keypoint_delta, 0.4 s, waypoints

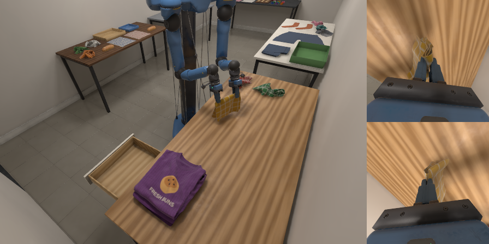R 218 812 1074, 20 93 -32, -42 37 83, 2. L 364 827 1150, 14 93 -34, 43 -37 -82, 14. Base. Camera 1798, -3 68 73, 100 4 0

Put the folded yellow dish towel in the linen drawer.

R498500500498501504502497496 L498499500498502505503498496 B481462520
